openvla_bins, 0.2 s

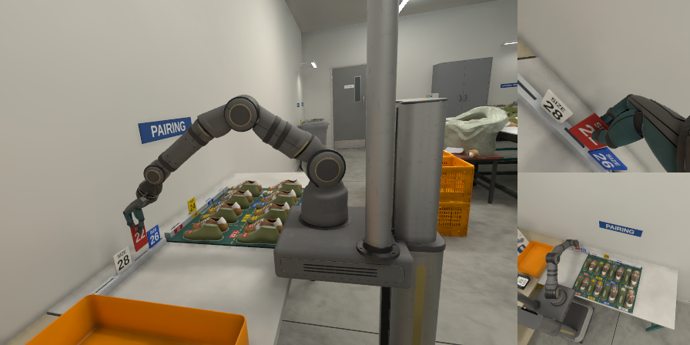R -389 185 847, 9 97 24, -96 2 28, 1, tips 13 32 105, 17 44 106, 4 45 105. Base. Camera 464, -9 -97 -24

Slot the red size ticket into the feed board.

139 119 133 130 126 127 0 128 128 128 128 128 128 128 128 128 128 128 128
